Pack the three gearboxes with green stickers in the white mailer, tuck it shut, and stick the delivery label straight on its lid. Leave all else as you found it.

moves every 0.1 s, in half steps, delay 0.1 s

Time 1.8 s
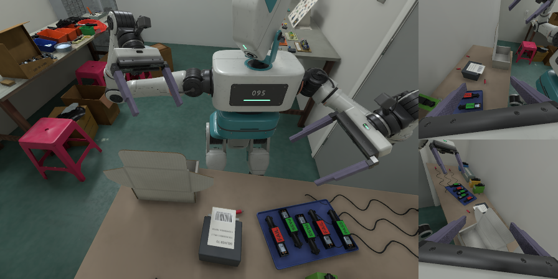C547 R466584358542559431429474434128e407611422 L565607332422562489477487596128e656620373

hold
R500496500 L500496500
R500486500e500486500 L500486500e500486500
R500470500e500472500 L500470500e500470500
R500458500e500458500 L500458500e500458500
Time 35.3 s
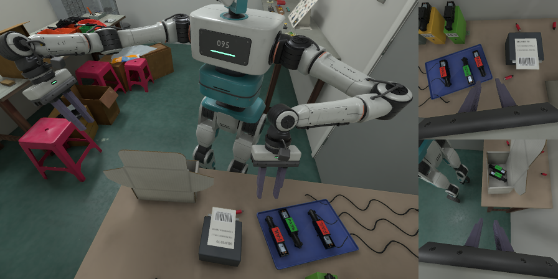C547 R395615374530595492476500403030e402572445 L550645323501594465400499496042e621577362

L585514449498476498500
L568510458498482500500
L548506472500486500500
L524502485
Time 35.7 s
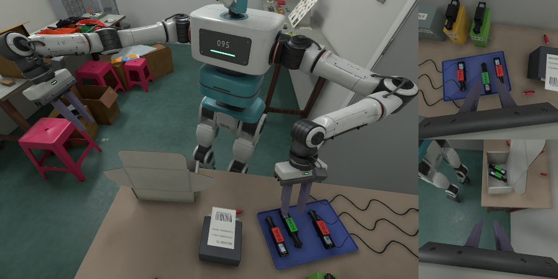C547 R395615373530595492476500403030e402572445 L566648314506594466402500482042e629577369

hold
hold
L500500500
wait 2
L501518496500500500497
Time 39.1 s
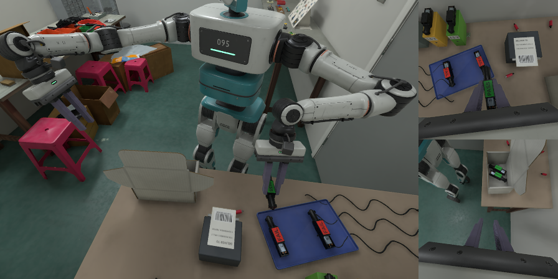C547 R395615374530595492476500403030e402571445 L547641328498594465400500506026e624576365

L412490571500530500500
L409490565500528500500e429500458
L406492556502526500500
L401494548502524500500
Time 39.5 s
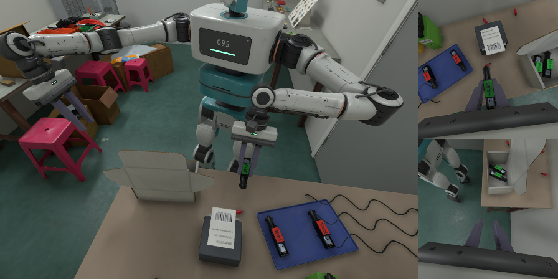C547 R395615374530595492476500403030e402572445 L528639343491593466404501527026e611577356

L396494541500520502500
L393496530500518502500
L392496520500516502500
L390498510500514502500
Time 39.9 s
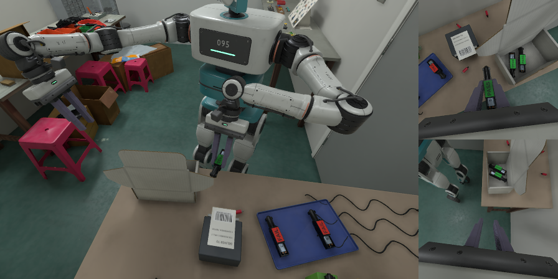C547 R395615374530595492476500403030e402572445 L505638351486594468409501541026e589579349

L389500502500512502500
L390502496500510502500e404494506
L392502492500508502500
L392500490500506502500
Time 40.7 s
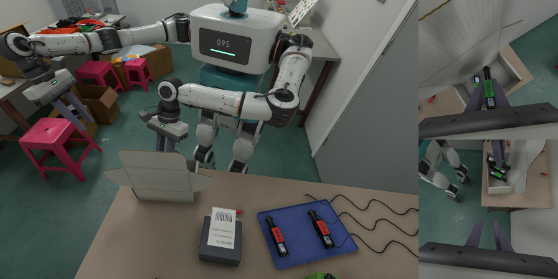C547 R395615373530595492476500403030e402572445 L458639350482594471415501553026e546578354

L446500493500504502500
L472500494500502502500
L490500497
hold
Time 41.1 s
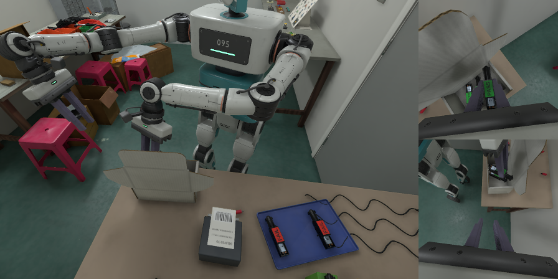C547 R395615374530595492476500403030e402572445 L448639349481594471416500555026e535578360

L500500500
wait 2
L501522490
L500548482
L500572486
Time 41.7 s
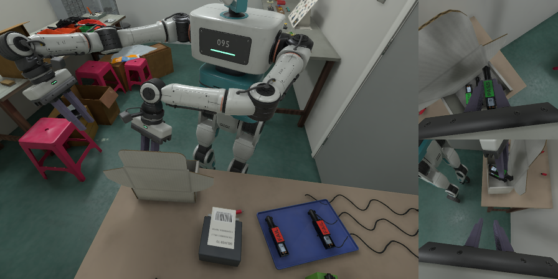C547 R395615374530595492476500403030e402572445 L448640348481594471416500555026e535578360

L499584494
L500586500
L500576500
L500558500
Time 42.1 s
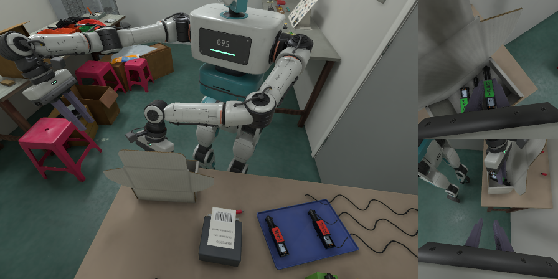C547 R395615374530595492476500403030e402572445 L448658346481594471416500555026e535587362

L500538500500500500510
L500520500500500500506
hold
hold
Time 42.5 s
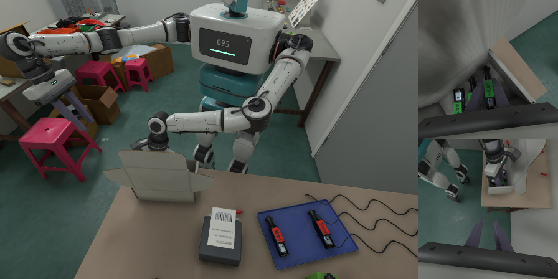C547 R395615374530595492476500403030e402572445 L448667346481594471416500555028e535592363

L500496500
L500476500
L500450500
L500424500
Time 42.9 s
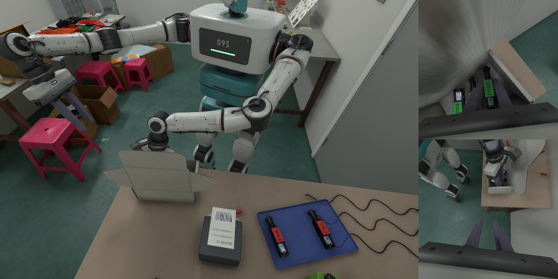C547 R395615373530595492476500403030e402572445 L448665346481594471416500555032e535591363

L502408500
L508400499500506500500
L516404500500514500497
L528426502500524498500
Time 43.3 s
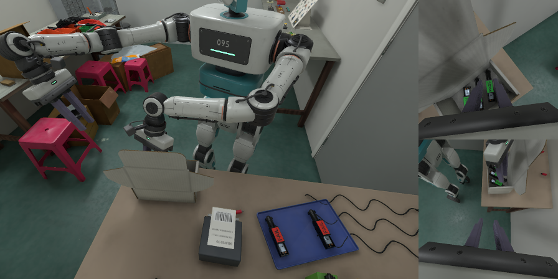C547 R395615374530595492476500403030e402572445 L448646346480594471417500556032e537581360

L538450501502532498500
L542468500502536498500
L544474500500536498500
L544478504500536498500
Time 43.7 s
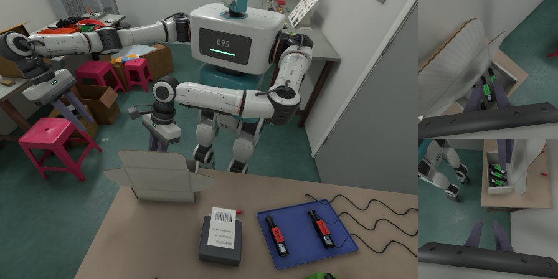C547 R395615374531595492476500403030e402572445 L456634346475594476432500573029e547576354

L544476504502536498500
L544476502502536498500
L544478500500536498500
L544478502500536498500
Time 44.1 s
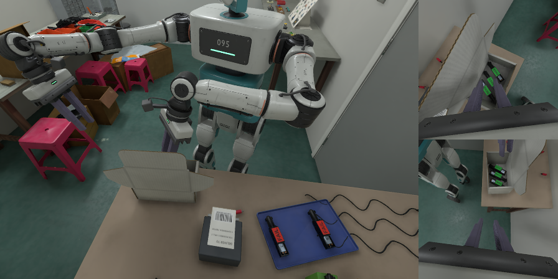C547 R395615374531595492476500403030e402572445 L466628347470594484454501589029e560574350

L544476502500536498500
L544476502500538498500
L544478502503538496500
L546476502503536496500
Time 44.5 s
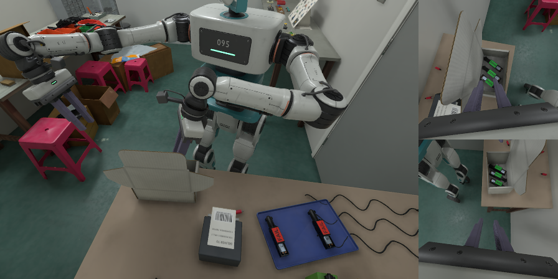C547 R395615374530595492476500403030e402572445 L475623347468594492481501598029e571573348

L546476502500536498500
L544476502500536498500
L542480501500532498500
L532484502500526498500
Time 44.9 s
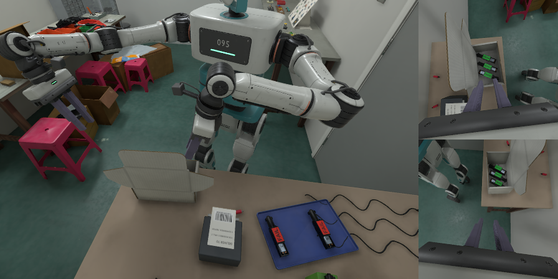C547 R395615374530595492476500403030e402572445 L485618347468595502508501600029e580572348

L524488501502518498500
L512494500502510500500
L504500499500502500500
hold
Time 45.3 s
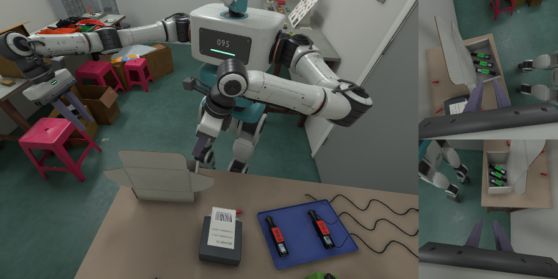C547 R395615374530595492476500403030e402572445 L491615348469595507523500597029e584572348

hold
hold
hold
B499500505
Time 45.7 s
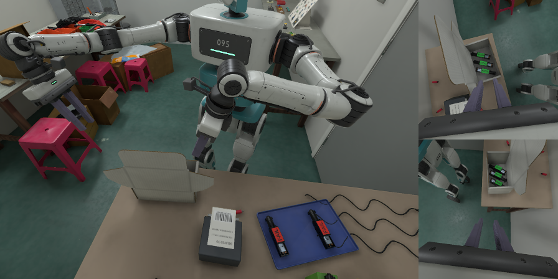C547 R395615374530595492476500403030e402572445 L491615348470595507522500597029e584572348

B499500519
R502500498 B500500537
B501500549
R503500496 L502500498 B500500550
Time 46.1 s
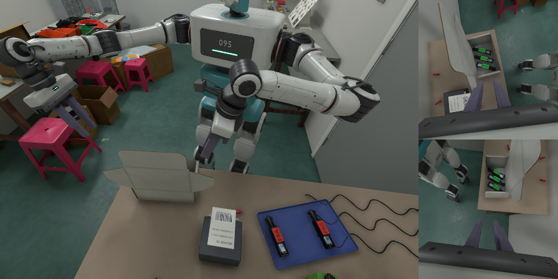C547 R400615366531595494481500402030e404572438 L497615346469595505517500599029e590571352

B500500540
B500500523
hold
R496502503
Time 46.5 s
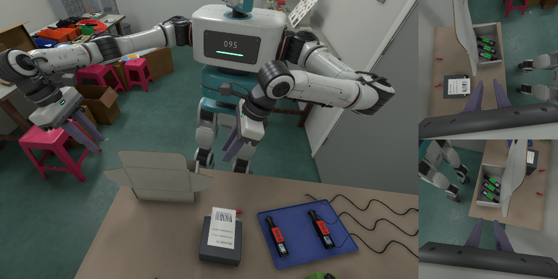C547 R414615351531595498493500400030e408571423 L513615343469595501505500600029e604571360

L498500502
hold
hold
R500500498
hold
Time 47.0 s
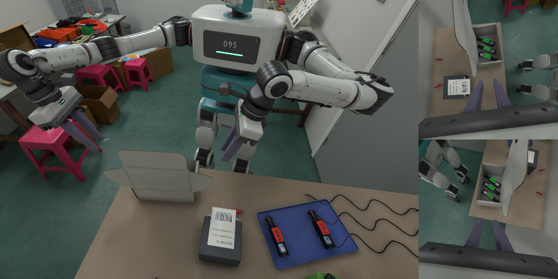C547 R413615352531595498493500400030e408572424 L512615343469595501505500600029e603571360

hold
R502500498 L498500498
R514502488499500506500 L487502492499500494500
R526504473500500514500 L472506482500500486500
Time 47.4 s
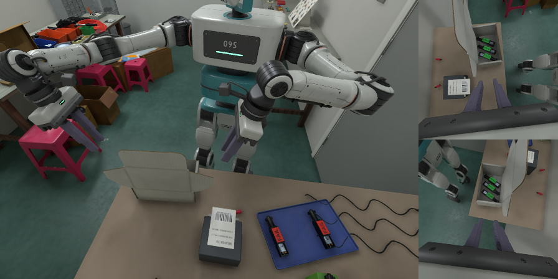C547 R413615351531595498493500400030e408572423 L512615343469595501505500600029e603571360

R540508459501498520500 L455508472499502480500
R551510448501498526500 L444510462497502473500
R556510445500498528500 L441510460498502471500
R551508448501498526500 L442506462497502473500
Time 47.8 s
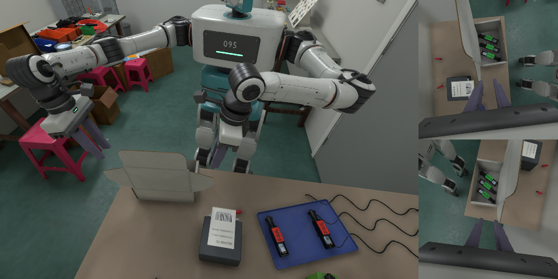C547 R421617343517598499494500400030e414570417 L503617337483599501506500600029e585567357

R539504461501498520500 L455504472497500479500
R526502473500498514500 L470504482496500487500
R514500486499500508500 L485502490497500494500
R507502495 L495500495
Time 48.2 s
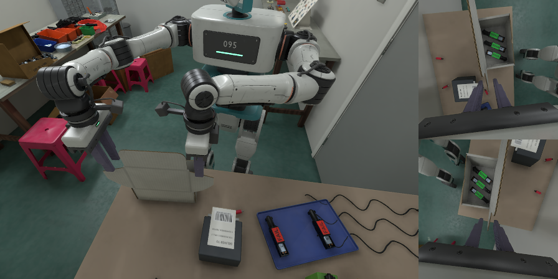C547 R430618334501600500496500400030e425567408 L493618331499600500507500600029e562563360

hold
hold
hold
hold
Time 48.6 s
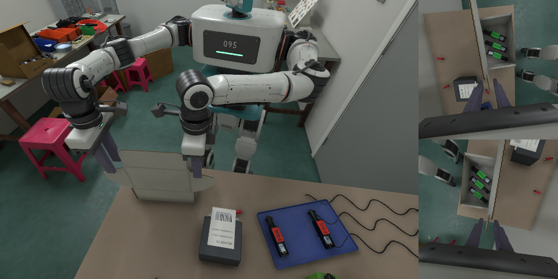C547 R431618334500600499495499400030e426567407 L493618330500600499507500600029e561563360

hold
L498500500
hold
L498500500
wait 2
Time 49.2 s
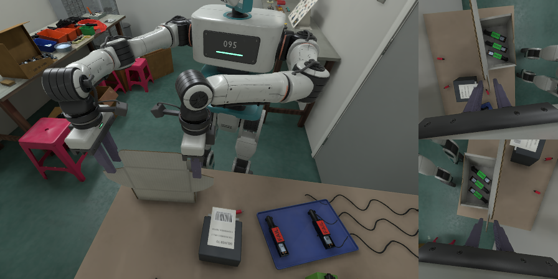C547 R431618334500600499495499400030e426567407 L492618330500600500507500600029e560563360

R500518500500502500500 L500518498500502500500
R498534500500504502500 L498536498498504500500
R498542500 L498542498
R500538500500502500500 L500538498
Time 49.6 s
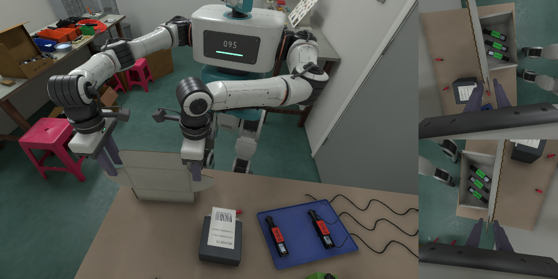C547 R430623334499600499494499400030e425569408 L492623330500600499509501600029e560565360

R500528500 L502528500
R500518500 L500518500
R500510500 L500510500
L500504500
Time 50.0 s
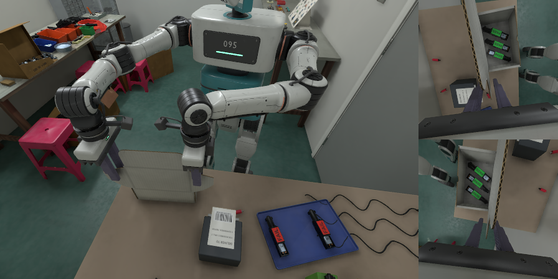C547 R430628334500600499493499400030e425573408 L492629330500600499509501600029e561568360

hold
R500500500498500500470 L500500500500500500471
hold
hold
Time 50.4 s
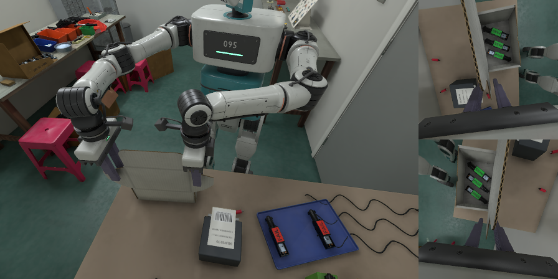C547 R430629334500600498493498400029e424573409 L492629330500600499509501600029e561568360

hold
hold
hold
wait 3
Re502510498
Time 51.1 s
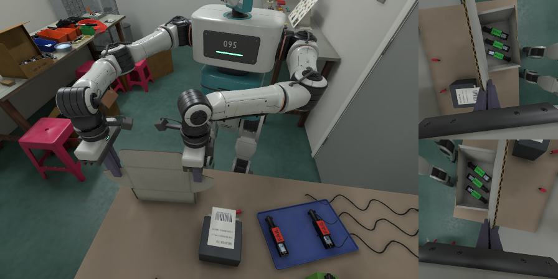C547 R430629334500600499493499400001e424573409 L492629330500600499509501600001e561568360

Re507520495
R500500500500502500500 L500498500500498500500
R501500504500516500500 L499500504500484500500
R501500508500530500500 L499500508500470500500
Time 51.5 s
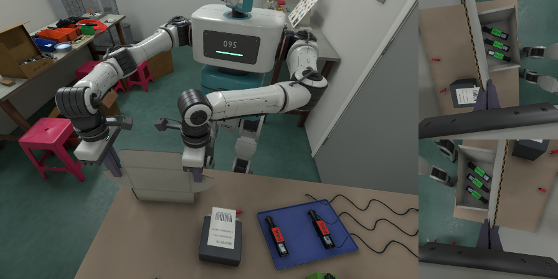C547 R430629334500600499493499400001e425576408 L492629330500600499508501600001e561568360

R503500508500534500500 L499500510500464500500
R503500508500536500500 L499500510500464500500
R503500508500536500500 L499500508500464500500
R503500508500536500500 L497500508500464500500
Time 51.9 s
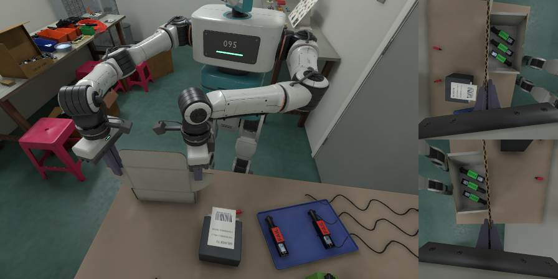C547 R431629335500600498469498405001e423577410 L492629332500600498483502599001e562568360

R505500509500534500500e497516504 L497498510500464500500
R505500507500534500500e497514506 L497500510500464500500
R505500507500536500500 L497500508500464500500
R505500507498536500500 L495500507500464500500
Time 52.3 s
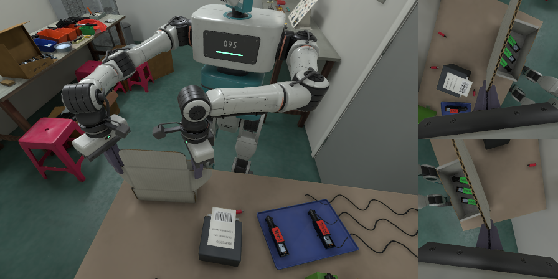C547 R431629337500600498448498415001e422579411 L492629333500600498461502592001e562569359

R505500507498536500500 L495500509498464502500
R507500507498534500500 L495500509500464502500
R507500507498534498500 L493500507500464502500
R507500505498536498500 L493500507500464502500
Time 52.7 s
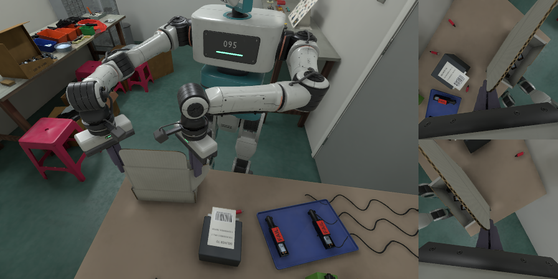C547 R433629339500600497425498434001e420581412 L491629335500600497435502576001e562569360

R507500505498536500500 L493500507500464502500
R507500505498534500500 L493500507500464502500
R508500503498534498500 L491500507498464502500
R508500503498536498500e491492507 L491500505498464502500
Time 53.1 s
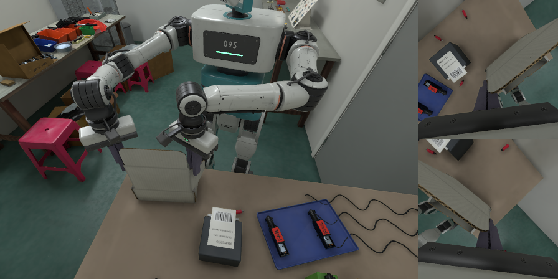C547 R434629340500600496410498456001e419582413 L489629337500600496417502555001e561569360

R507500505498536498500e491496507 L491500505498464502500
R509500505498534498500e495506505 L491500505498464502500
R510500503498534498500e497506504 L491500505500464502500
R510500501498536498500 L492500503500464502500
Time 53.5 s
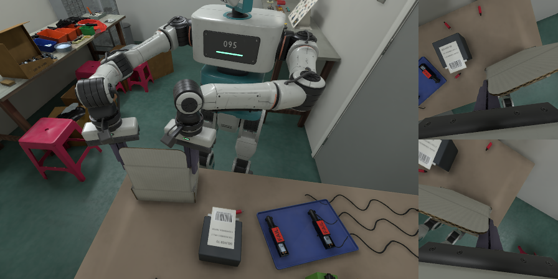C547 R436629341500600495402499481001e418582414 L487629338500600495405502531001e560569360

R510500501496536497500 L492500503498464502500
R508502503494530499500 L493502505494468503500
R505506511482518500500 L496506512481482504500
R501512520470506500500 L499510520471494502500
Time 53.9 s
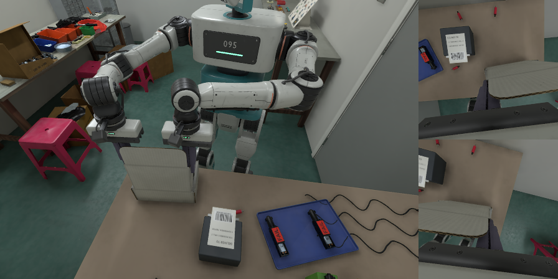C547 R438629341500600492400500506001e417584415 L486629339500600492400500505001e559569360

R501514526466500502500 L501512526466498502500
R501514524465500504500 L501516524466500502500
R501518522466500502500 L501518522467500502500
R501520520467500502500e470540577 L501520520467500502500
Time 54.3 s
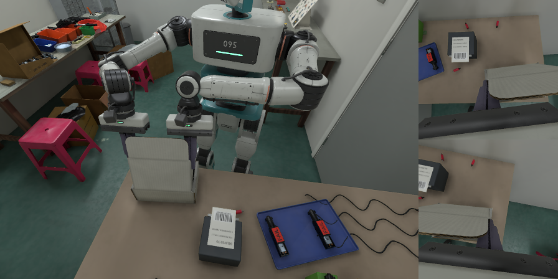C547 R438632346498595468400501509001e406591431 L486632343498595467400499502001e562568360

R502520518465500504500 L501520520467500502500
R502520518465500504500 L501522520466500502500
R500520516466502502500 L500522518467500502500
R500522514466502502500 L500524518467500502500
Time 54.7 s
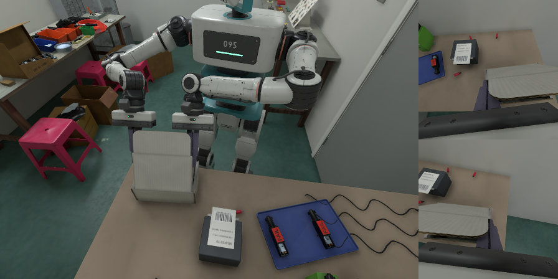C547 R438636350497583444400502508001e399598449 L486636347497582443400498503001e558569361

R500524512465500504500 L500526516467500502500
R501522510467500504500 L500524514469500502500e453506520
R501516506478500501500 L501518510478500501500e461498517
R500508502486500500500 L499512506486500500500
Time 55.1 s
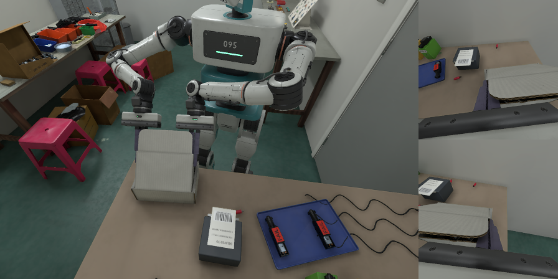C547 R438641353496565424400503508001e397602465 L486641350496565424400498503001e549571364

R504506501490500501500 L500510502490500501500e481498510
R532498490488494500500e529558512 L500510502490500501500
R542494485486490500500e568614523 L498508502492500501500
R518506500488496498500e602640552 L492508503492502501500
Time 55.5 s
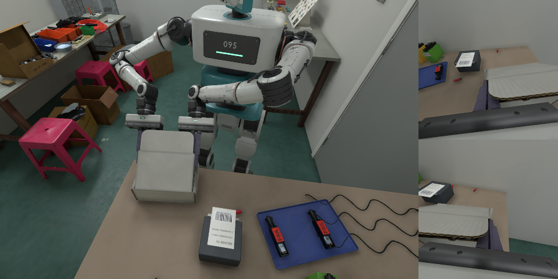C547 R439642353496557418400503507001e399607470 L487643351496557418400498503001e544571367

R490514515500502502500e587604542 L485502504502504498500
R486502512518500504500e534536488 L486490500517506496500
R493484495528498504500 L495482493529504496500
R500478488534500500500 L500478488535502496500
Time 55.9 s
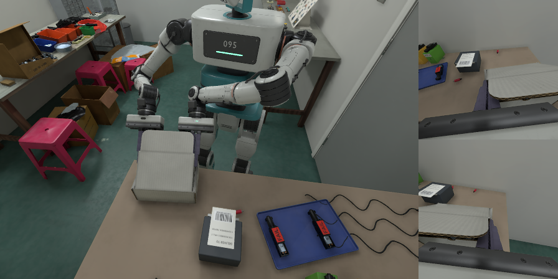C547 R438643354496558419400503507001e413626475 L486643352496558419400498504001e544571367

R502480488533500498518 L500478488534500498518
R502482488528500500500 L500482488530500500500
R501488492518500500500 L499488492520502501500
L499496496510502501500
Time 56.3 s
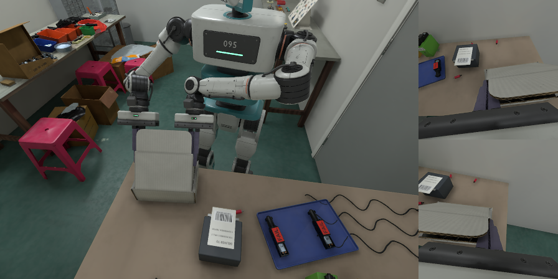C547 R438638352497577436400501506001e412621455 L486638349497576435400499504001e554566362

R500498498500502500500 L498500500502500500500
R498498500
hold
hold
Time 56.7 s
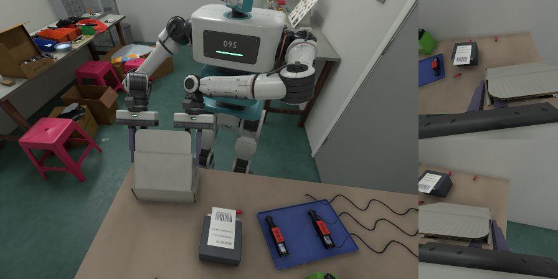C547 R438637351497579439400501507020e412621451 L486637349497579439400499504019e555565362

hold
hold
R502482516498500500500 L501486510
R504462535496498501500 L503470523
R508446549495492505500 L503454537
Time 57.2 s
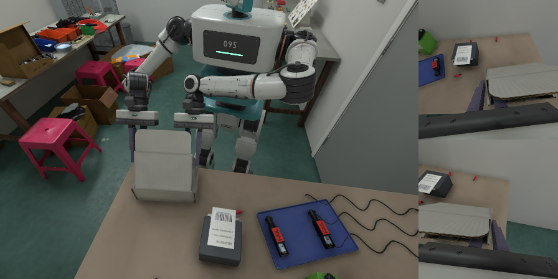C547 R438636353496579438400501507020e412620452 L486636349497579438400499504019e555565362

R511442552499484510500 L511452542502500500500
R515452538502476516500 L536472533509504507500
R519468525506470519500 L562500520518506514500
R522476515507468521500 L570520505522508519500
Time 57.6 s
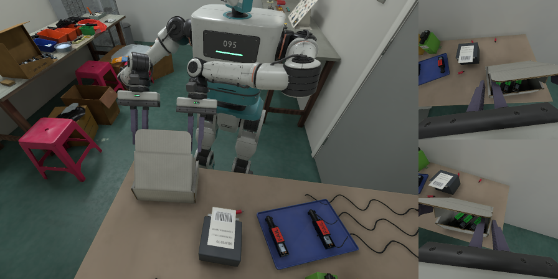C547 R440625363497577437400494496020e407615456 L490628358494580441400496506019e559561361

R520478515505468521500 L561528494522508519510
R518478514505468521500 L543530477522508517500
R516478514506468519480 L523528461522508517500
R518480514508468519500 L503524444522508519500e588524509
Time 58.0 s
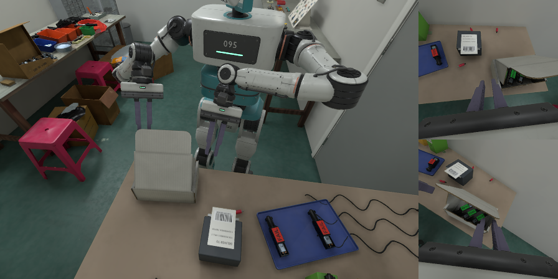C547 R445619366500580440406479472020e404610452 L503633356479587455402481510019e586566357

R518480514507468521500e484460482 L489522432524508519500e563522510
R518478514505468521500e480448485 L482520425522508519500e543526510
R518478514506468519500e481446487 L480520423520508519500e528528506
R518480514506468519500e486452486 L478522422522508519500e512530504
